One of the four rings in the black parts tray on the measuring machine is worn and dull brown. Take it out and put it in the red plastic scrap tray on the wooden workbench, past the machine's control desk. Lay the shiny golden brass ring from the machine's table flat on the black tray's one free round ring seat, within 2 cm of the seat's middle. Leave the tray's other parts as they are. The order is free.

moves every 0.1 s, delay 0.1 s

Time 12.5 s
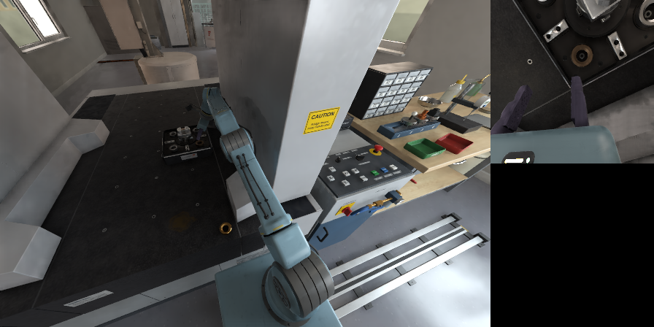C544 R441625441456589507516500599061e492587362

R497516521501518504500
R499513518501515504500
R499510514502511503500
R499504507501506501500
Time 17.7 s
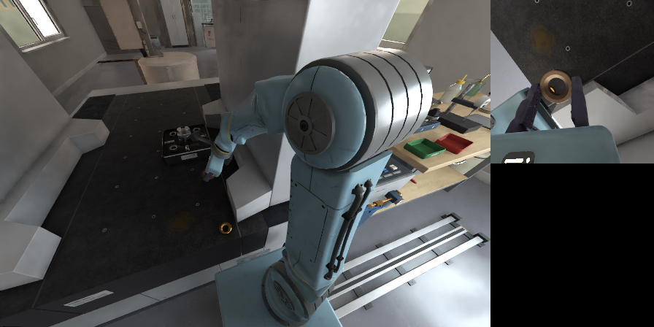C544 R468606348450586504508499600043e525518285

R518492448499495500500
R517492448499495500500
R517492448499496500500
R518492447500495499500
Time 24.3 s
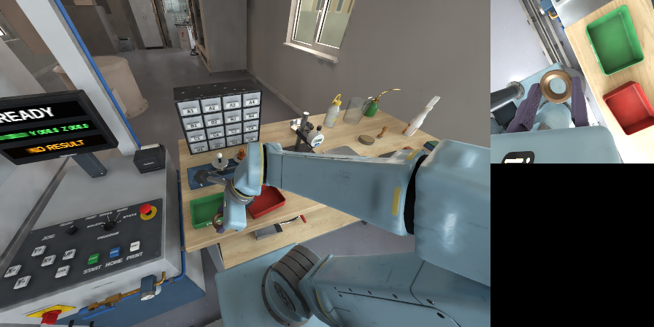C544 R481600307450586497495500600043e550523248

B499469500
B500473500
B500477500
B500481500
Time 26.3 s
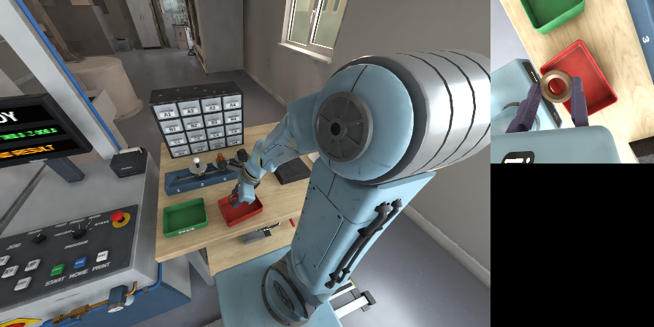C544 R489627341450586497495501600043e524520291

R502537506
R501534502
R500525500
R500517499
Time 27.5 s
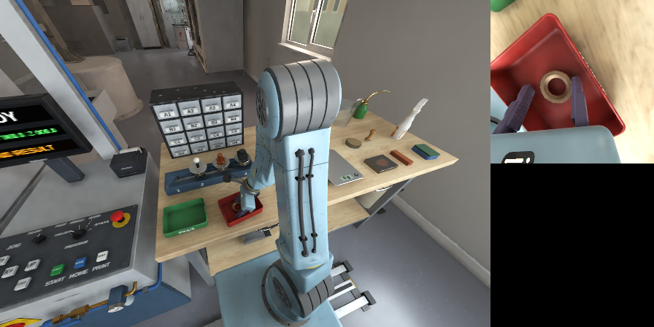C544 R490644343450587497495500600057e515525309

R500486502
R500472503
R499459498
R498451491
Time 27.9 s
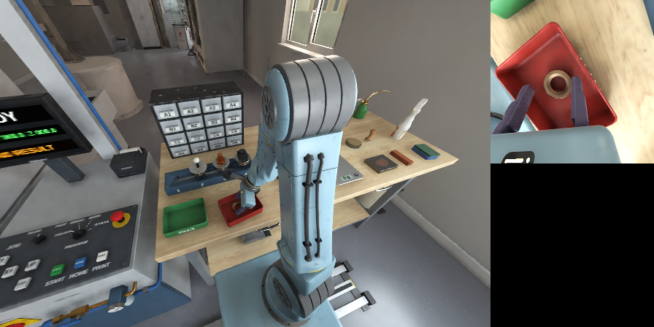C544 R490632343450587497495500600057e521521298

R495454477
R492461465
R490467457
R489470454
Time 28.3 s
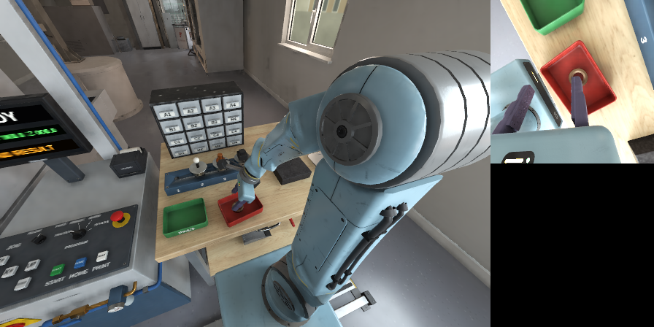C544 R486614330450587498495500600057e535518272

R489472454500500499500
R489472455
R491476461500500500500
R493483471
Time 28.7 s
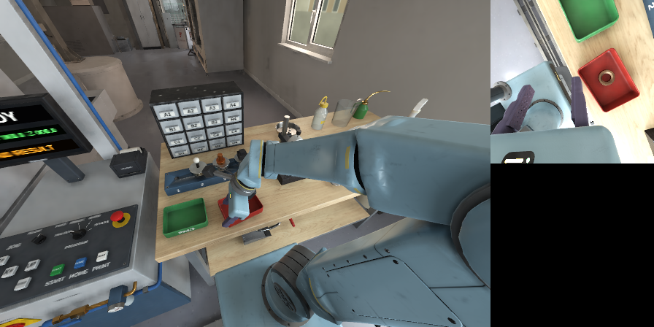C544 R482604313451587498495499600057e548521252

R496491485
R499497495
hold
hold
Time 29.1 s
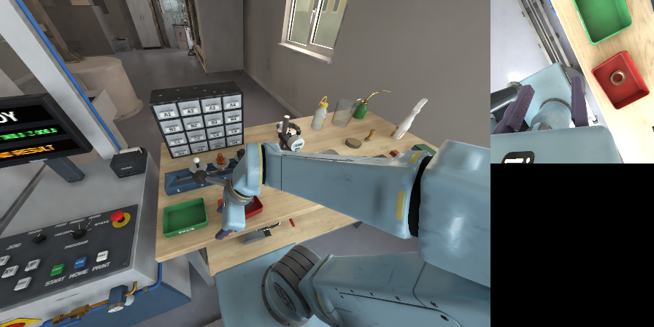C544 R480600307451587498495500600057e550523248

hold
B500502500
B500505500
R499500500 B500509500
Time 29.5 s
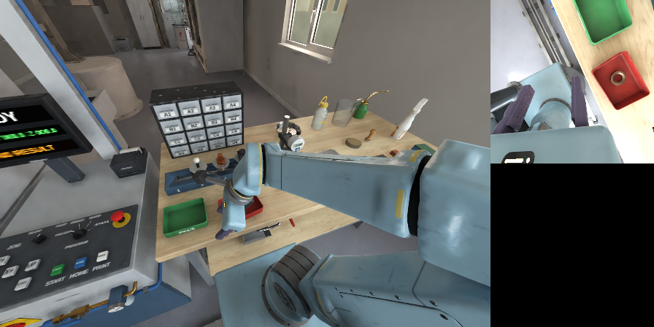C544 R480600307450587498495500600057e550523248

B500513500
B500516500
B500520500
B500524500
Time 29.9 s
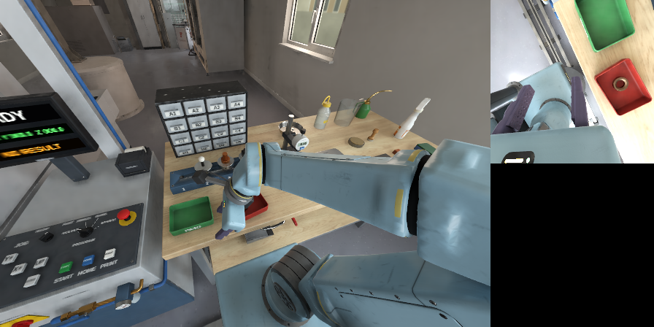C544 R480600307450587498495500600057e550523248

B501527500
B501530500
B500534500
B500538500
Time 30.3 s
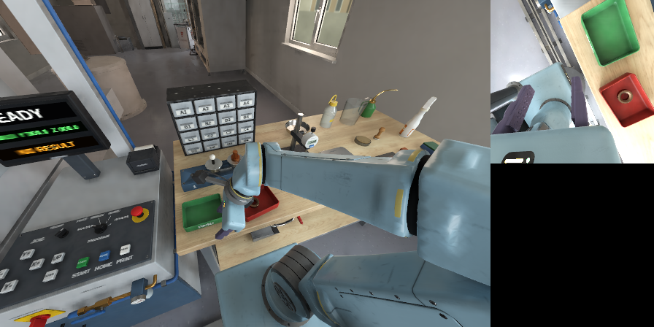C544 R480600307450587498495500600057e552523249

B500540500
B500543501
B501547501
B501550500
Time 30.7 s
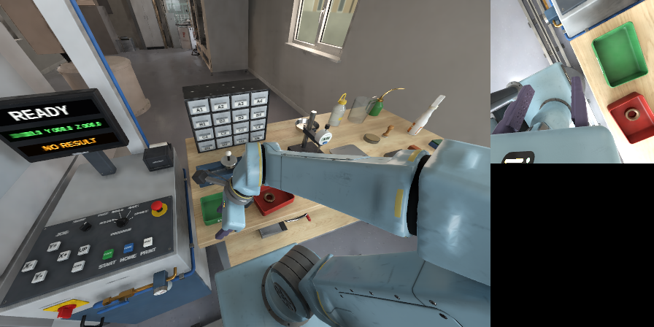C544 R480600307450587498495500600057e550523248

B500553500
B500555500
B501557500
B501560500
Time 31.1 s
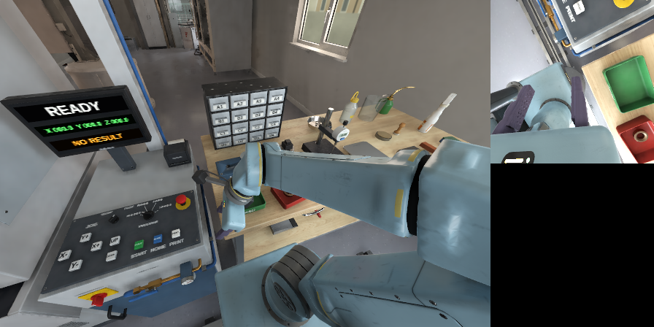C544 R480600307450587498495500600057e553523249

B500561500
B500563500
B501565501
B501566501
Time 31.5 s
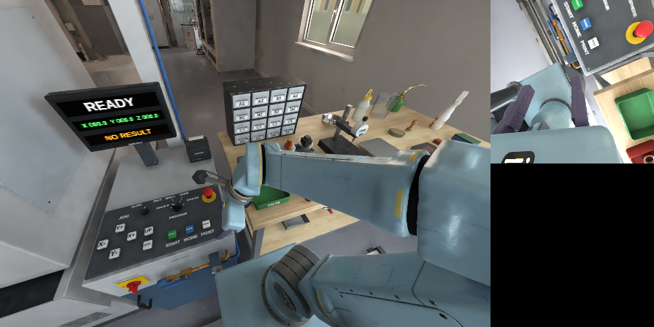C544 R480600307450587498495500600057e553523249

B500569500
B501571500
B501571500
B500573500
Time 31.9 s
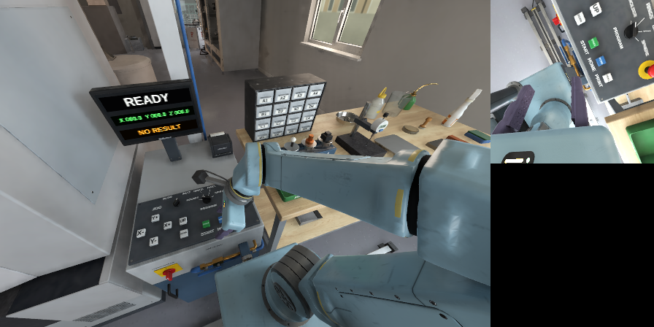C544 R480600307451587498495500600057e554523249

B501573500
B501574501
B501573501
B501574500
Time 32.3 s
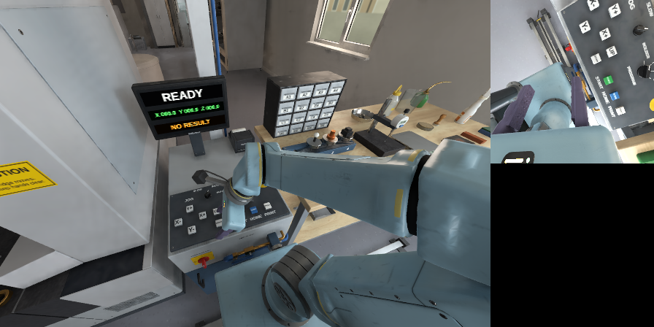C544 R480600307450587498495500600057e554523249

B501575500
B501573500
B501572500
B501573500
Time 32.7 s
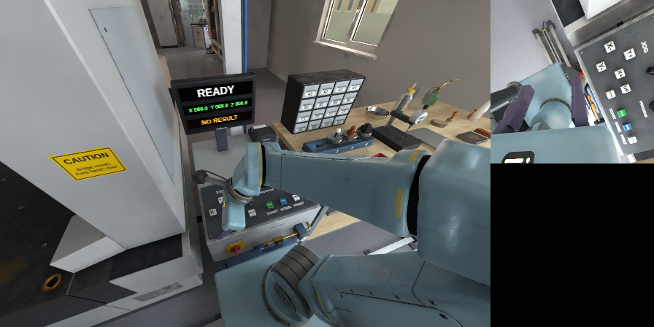C544 R480600307450587498495500600057e554523249

B501573501
B501571501
B500571500
B501569500
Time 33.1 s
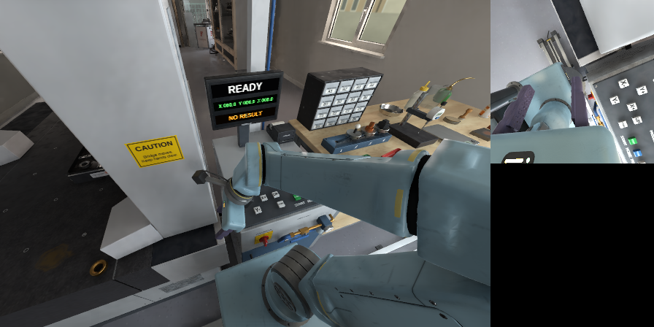C544 R480600307451587498495500600057e550523248

B502567500
B501566500
B500565500
B500561501
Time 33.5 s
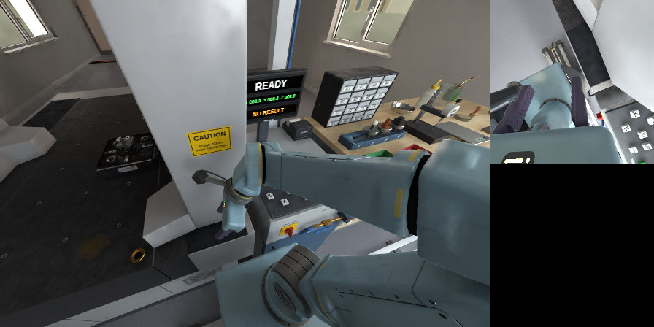C544 R480600307451587498495500600057e550523248

B501560501
B501558500
B501555500
B501553500
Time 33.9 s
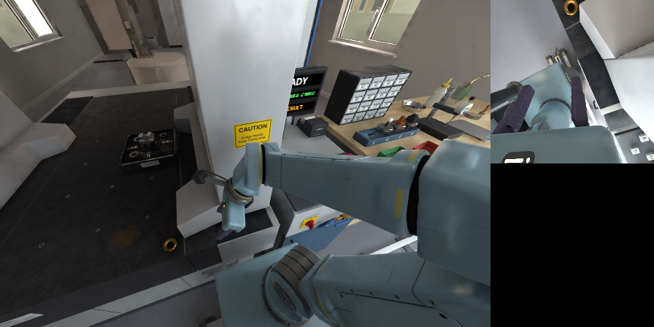C544 R480600307450587498495500600057e553523249

B501550500
B501547500
B500544500
B500540500
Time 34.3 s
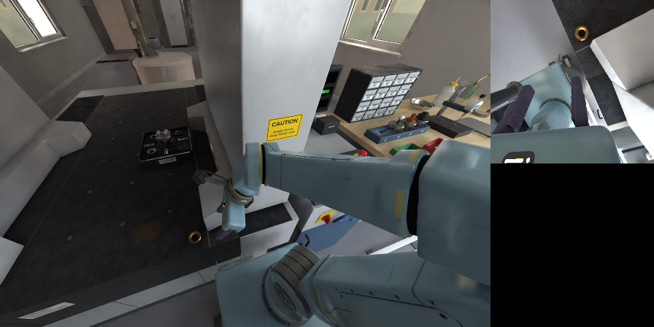C544 R480600307451587498495500600057e550523248

B501537500
B501535500
B500531501
B500528501
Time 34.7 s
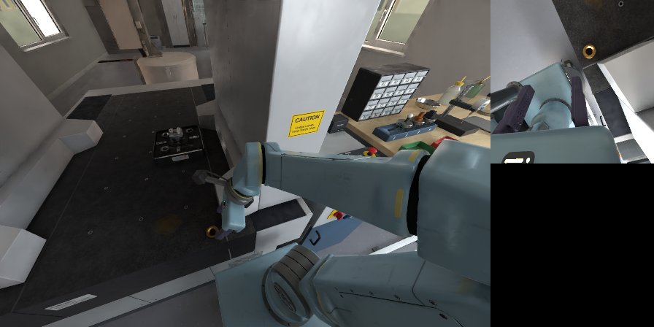C544 R480600307451587498495500600057e550523248

B501523500
B501520500
B500517500
B500512500
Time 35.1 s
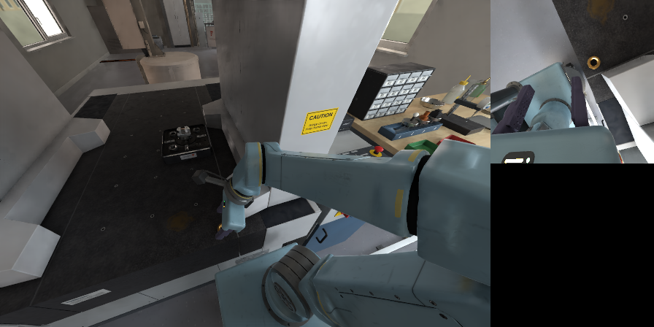C544 R480600307451587498495500600057e550523248

hold
hold
hold
hold
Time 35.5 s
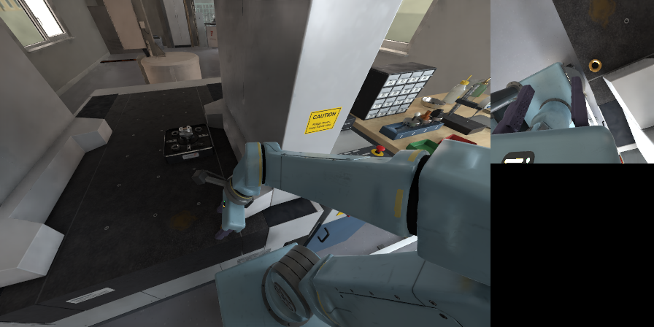C544 R480600307451587498495500600057e550523248

hold
R500500500500499500503
R499503500500495500500
R498506500500489500500
R497508500500485500500
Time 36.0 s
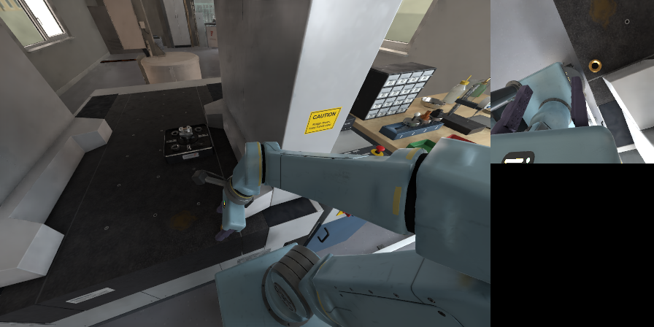C544 R480601307451587495490500600060e549522251

R496509500500482500500
R496509500500481500500
R496509500500482500500
R497509500500482500500
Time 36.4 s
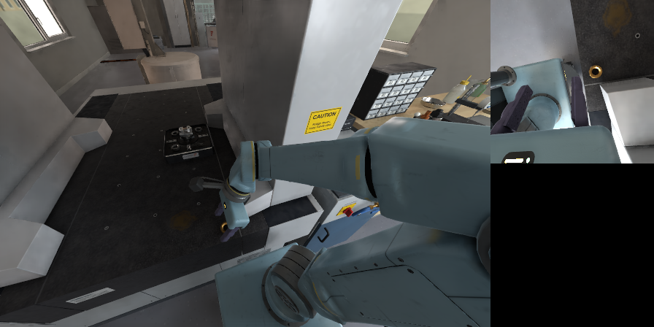C544 R478605307454587481461500592060e545519261

R497510501500482500500
R497510501500482500500
R497510500500481500500
R497509500500481500500
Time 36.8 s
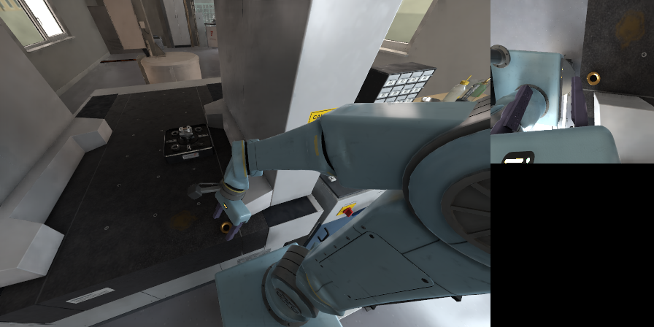C544 R477609307460587470440500580060e538518270

R497509501500482500500
R498509501500482499500
R498509500500482499500
R498510501500482500500
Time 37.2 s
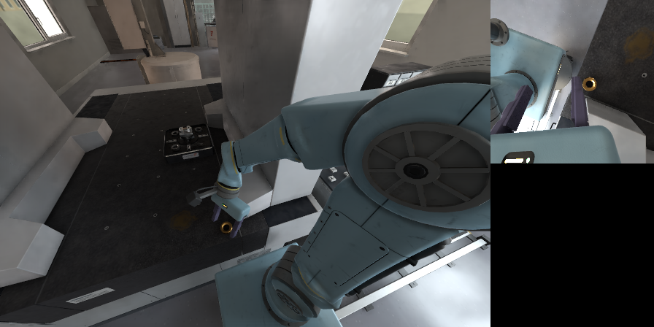C544 R476614308472587460418500557060e529518278

R497510501500481500500
R497509501500482500500
R498509501500482500500
R498509501500482500500
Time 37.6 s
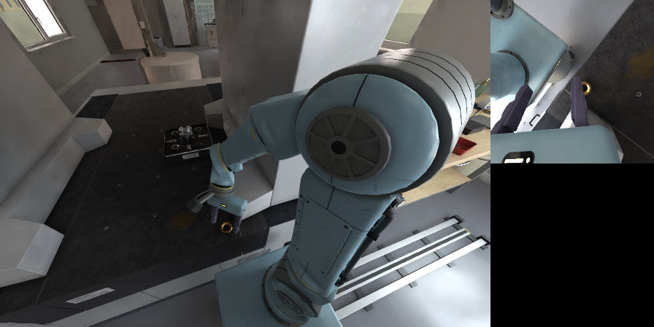C544 R475618308484587453405500533060e521519284

R498510502500481500500
R498510501500481500500
R498510502500482500500
R498509502500482499500
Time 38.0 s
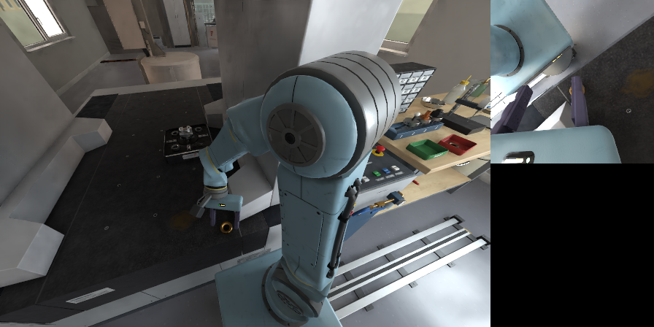C544 R474622309497587450400500505060e514520290

R498510502500481499500
R498510502500481500500
R499510502500482500500
R499510502500482500500
